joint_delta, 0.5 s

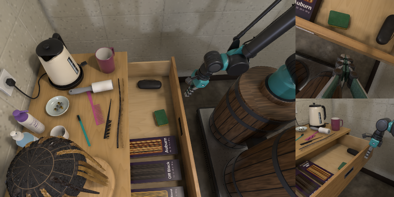R joints -86 26 157 4 75 166, 230 473 150, -5 26 -96, 99 17 0, 0. Camera -279 744 1021, 49 -5 -87, -7 -100 1

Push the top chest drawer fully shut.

R494552486498500506500
